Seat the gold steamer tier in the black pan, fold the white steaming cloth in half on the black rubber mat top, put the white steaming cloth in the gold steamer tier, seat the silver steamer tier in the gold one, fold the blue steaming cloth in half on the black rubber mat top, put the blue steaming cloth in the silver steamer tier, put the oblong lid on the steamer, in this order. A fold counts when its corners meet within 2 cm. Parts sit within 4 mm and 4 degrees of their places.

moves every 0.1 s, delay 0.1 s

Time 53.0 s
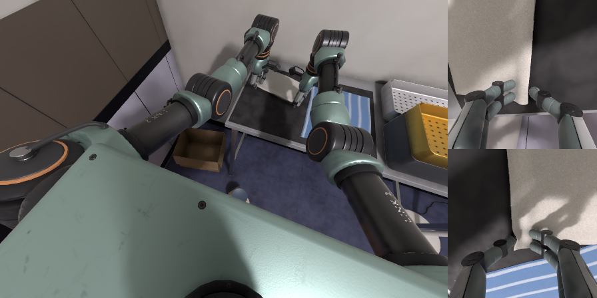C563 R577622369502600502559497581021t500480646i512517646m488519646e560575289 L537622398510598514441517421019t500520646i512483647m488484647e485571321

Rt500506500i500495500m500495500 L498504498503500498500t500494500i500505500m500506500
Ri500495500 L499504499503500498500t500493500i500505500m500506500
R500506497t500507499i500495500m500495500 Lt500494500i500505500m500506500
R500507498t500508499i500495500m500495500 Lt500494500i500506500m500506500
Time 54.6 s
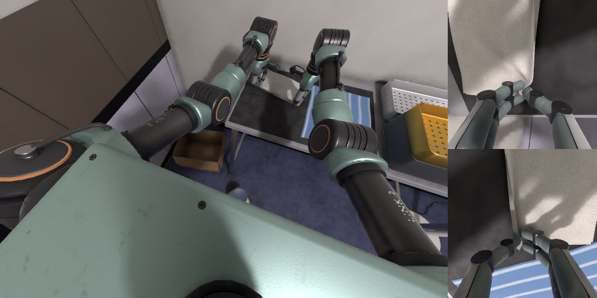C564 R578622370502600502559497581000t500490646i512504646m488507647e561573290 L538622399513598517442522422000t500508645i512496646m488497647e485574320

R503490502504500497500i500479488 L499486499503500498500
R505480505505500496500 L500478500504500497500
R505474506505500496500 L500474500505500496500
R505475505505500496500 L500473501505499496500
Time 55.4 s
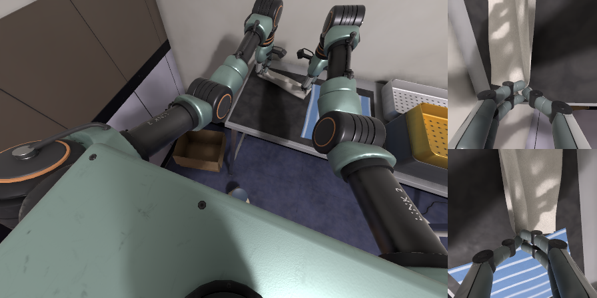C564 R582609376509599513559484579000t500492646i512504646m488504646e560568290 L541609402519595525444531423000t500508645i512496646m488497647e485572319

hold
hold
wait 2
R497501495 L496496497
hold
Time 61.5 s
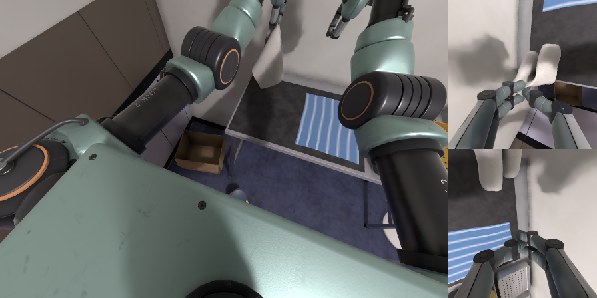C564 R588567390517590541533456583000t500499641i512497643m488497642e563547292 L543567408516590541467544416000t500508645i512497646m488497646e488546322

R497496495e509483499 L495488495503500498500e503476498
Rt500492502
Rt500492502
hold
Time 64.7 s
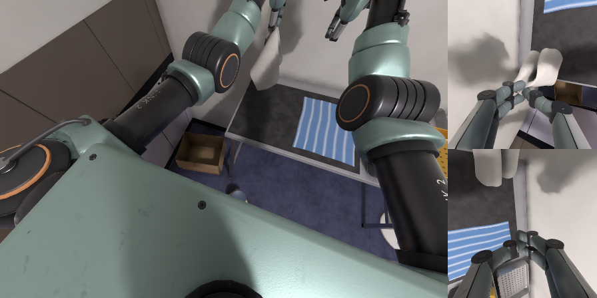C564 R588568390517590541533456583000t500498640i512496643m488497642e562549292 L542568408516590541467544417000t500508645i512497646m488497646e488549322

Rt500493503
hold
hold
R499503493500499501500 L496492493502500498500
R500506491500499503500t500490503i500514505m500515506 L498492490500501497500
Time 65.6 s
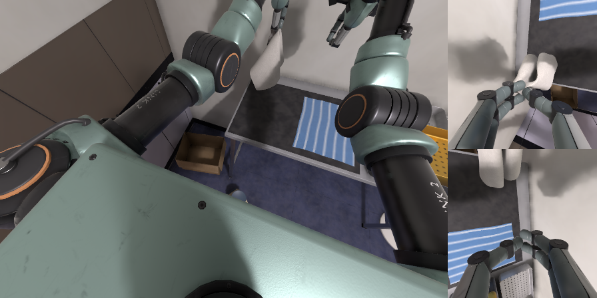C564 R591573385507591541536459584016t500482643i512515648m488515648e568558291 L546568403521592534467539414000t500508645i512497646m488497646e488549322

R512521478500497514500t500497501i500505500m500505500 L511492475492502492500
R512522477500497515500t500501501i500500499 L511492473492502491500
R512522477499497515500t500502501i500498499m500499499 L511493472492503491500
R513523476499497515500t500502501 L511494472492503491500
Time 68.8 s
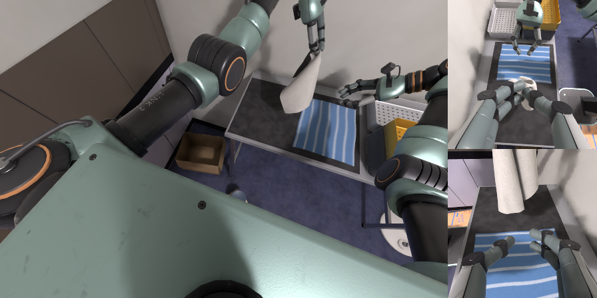C564 R610604356438570536544492590023t500479646i512520647m488520647e599581268 L570569371551584483464503407000t500507645i512497645m488497647e491549320

hold
hold
hold
hold
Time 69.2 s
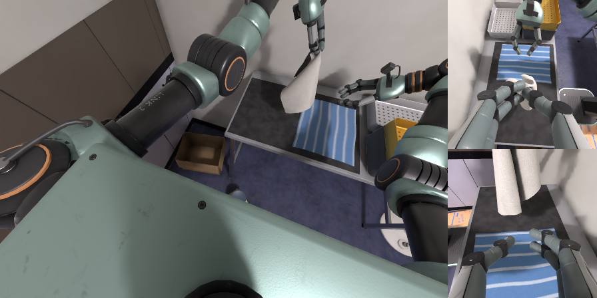C564 R610604356438570536544492590023t500479646i512520647m488520647e599581268 L570569371551584483464503407000t500507645i512497645m488497647e491549320

hold
hold
hold
hold
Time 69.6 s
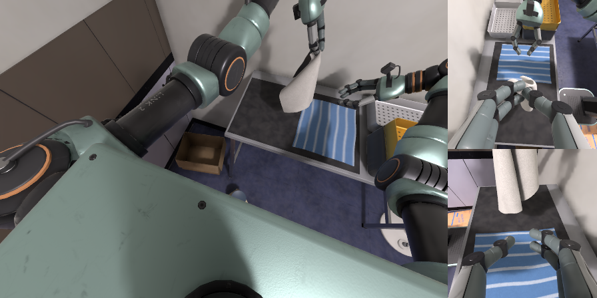C564 R610604356438570536544492590023t500479646i512520647m488520647e599581268 L570569371551584483464503407000t500507645i512497645m488497647e491549320

hold
hold
hold
hold
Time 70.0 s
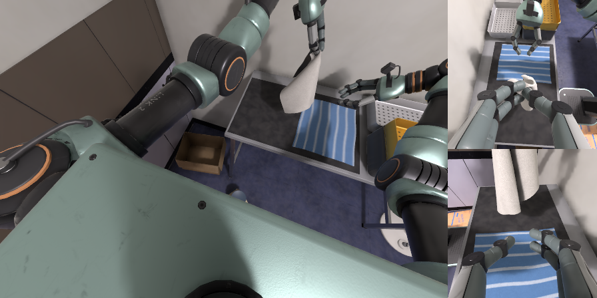C564 R610604356438570536544492590023t500479646i512520647m488520647e599581268 L570569371551584483464503407000t500507645i512497645m488497647e491549320

hold
hold
hold
hold
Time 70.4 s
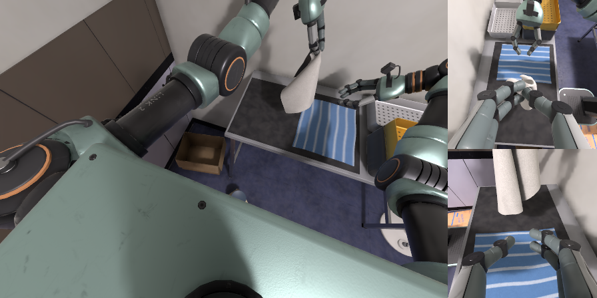C564 R610604356438570536544492590023t500479646i512520647m488520647e599581268 L570569371551584483464503407000t500507645i512497645m488497647e491549320

hold
hold
hold
hold
L494494493
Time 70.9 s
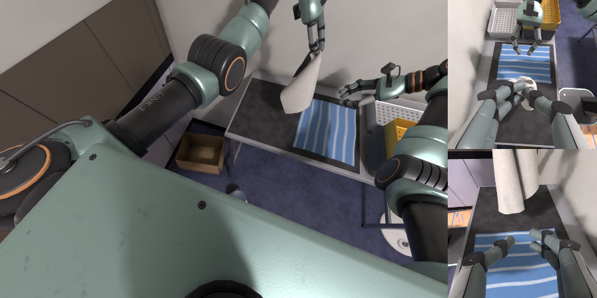C564 R610604356438570536544492590023t500479646i512520647m488520647e599581268 L570569371551584483464503407000t500507645i512497645m488497647e491549320

L494497495503499497500
L492502497504498497500
R496496498 L489510500505498497500
L487518502506497497500
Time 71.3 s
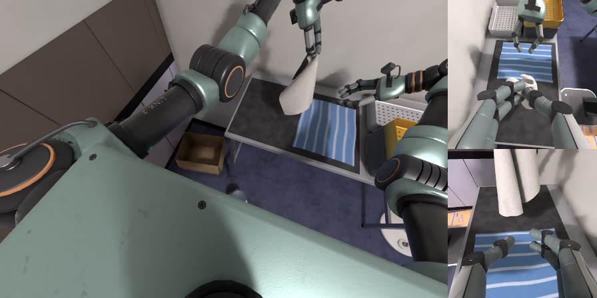C564 R610604356438570536544492590023t500479646i512520647m488520647e599581268 L568574372552584485466505406000t500507645i512497645m488497647e490557320

R494497499500500498500 L483522505505497498500
R492498500499500496500 L481524507
R489499501499500495500 L478526508502499499500
R487500501499500495500 L477526508
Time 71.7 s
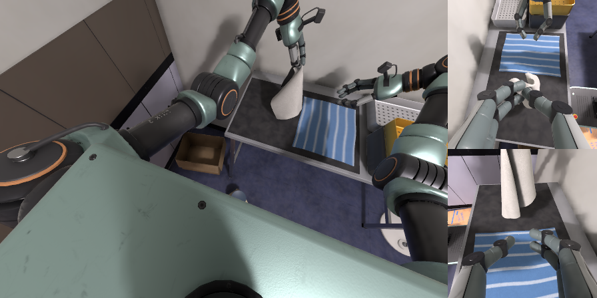C564 R608605357441573535543492590023t500479646i512520647m488520647e597581269 L561586376553584491469509405000t500507645i512497645m488497647e487571318

R487500501498501495500 L476526509
R487501502498501495500 L476526509
R487502502498500494500 L476528509
R487502502498500494500 L476527509
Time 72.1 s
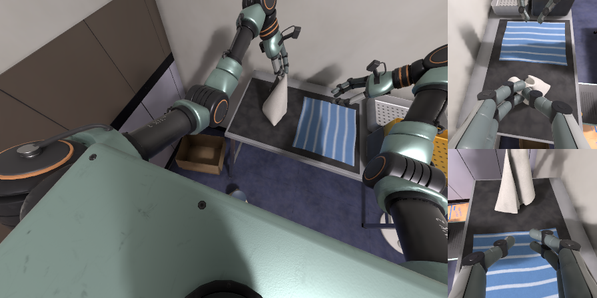C564 R604606358448579533543491590023t500479646i512520647m488520647e593583271 L552598381554584491469510405000t500507645i512497645m488497647e481579319

R487501502498500495500 L476527508
R487502502498500495500 L476526509
R486503503497500494500 L476527509
R484504504497500494500 L477525508
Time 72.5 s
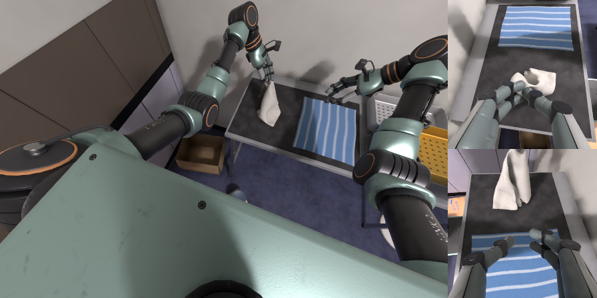C564 R599607360454584530542491590023t500479646i512520647m488520647e588584274 L542610386554584491469510405000t500507645i512497645m488497647e474584320

R481505505498500493500 L477524508
R479507506497500493500 L477523508
R478508507497500493500 L478523508
R477508507497500492500 L477523509
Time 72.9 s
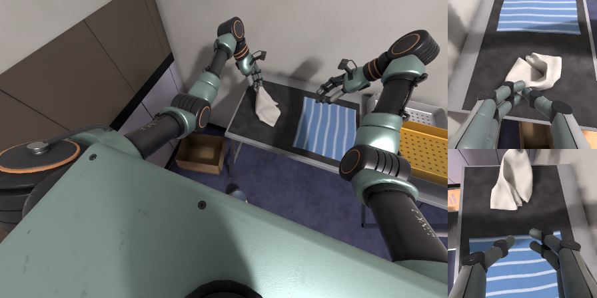C564 R592610364463589526542491590023t500479646i512520647m488520647e580585278 L533621391554584491469509405000t500507645i512497645m488497647e468587322

R477509507497500492500 L478522508
R478508507497499492500 L478522507
R479508507497499492500 L478520506
R480507506498500493500 L480518504
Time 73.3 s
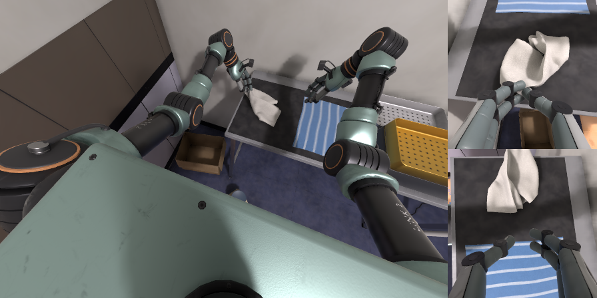C564 R584614368474594522540490591023t500479646i512519647m488520647e571584282 L524630395554584491469510405000t500507645i512497645m488497647e463587323

R484506503498500495500 L484514502
R490504501499500497500 L490507500
R495501499500500498500 L494503498
R497501498
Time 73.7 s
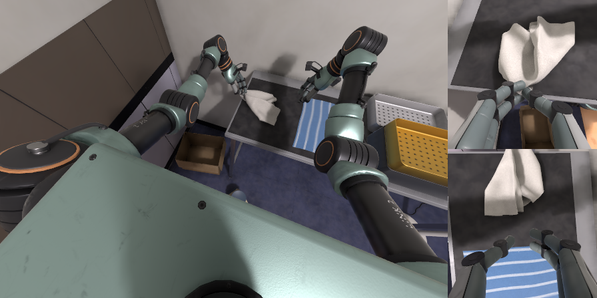C564 R580616369479596520540490591023t500479646i512519647m488520647e567583283 L520635397554584491469510405000t500507645i512497645m488497647e461585325

hold
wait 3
R498500497
L498500495
hold
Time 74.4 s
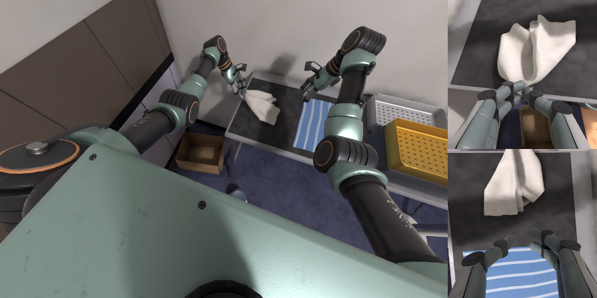C564 R580616369479596520540490591023t500479646i512519647m488520647e567583283 L520635398554584491469510405000t500507645i512497645m488497647e461585325

hold
hold
R491504494500499503500
R483510489500498507500
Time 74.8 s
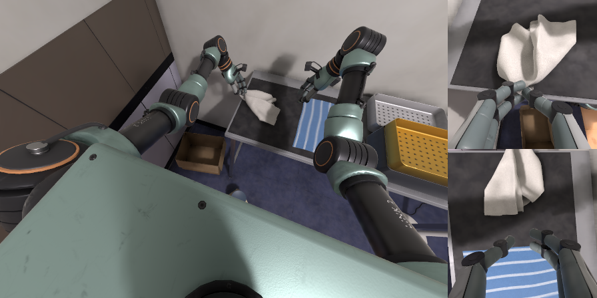C564 R578616369477595520540491591023t500479646i512519647m488520647e567584282 L521635398554584491469510405000t500507645i512497645m488497647e461585325

R475516484500497512500
R469520480500496516500
R467522479500496517500
R467522479500496517500
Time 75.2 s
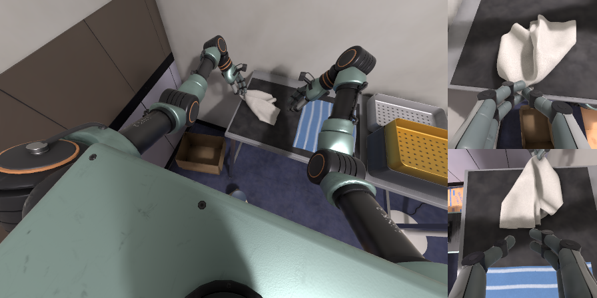C564 R566624361456588518536499593023t500479646i512519647m488520647e565595276 L520635398554584491469510405000t500507645i512497645m488497647e461585325

R467522480500496517500
R468522481500497517500
R476519485500497513500
R485517490500498507500
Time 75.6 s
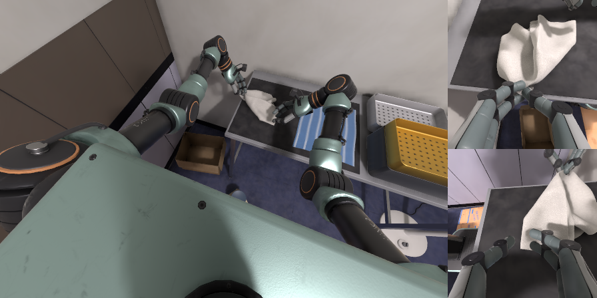C564 R554633354436575516531507595023t500479646i512519647m488520647e563604269 L521635398554584491469510405000t500507645i512497645m488497647e461585325

R491515494500499503500
R495513497
R497510498
R498507498
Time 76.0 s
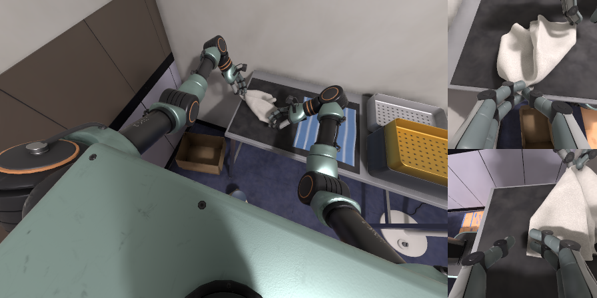C564 R552639353433573515530508595023t500479646i512519647m488520647e562606267 L521635398554584491469510405000t500507645i512497645m488497647e461585325

R498504498
hold
R498500498
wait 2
R498501498
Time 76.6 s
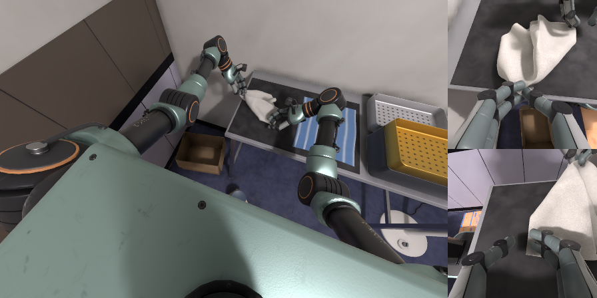C564 R552640353433573515530508595023t500479646i512519647m488520647e563606267 L521635398554584491469510405000t500507645i512497645m488497647e461585325

R498502498
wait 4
R498501498
hold
hold
R498502498
R498503498m500499499
hold
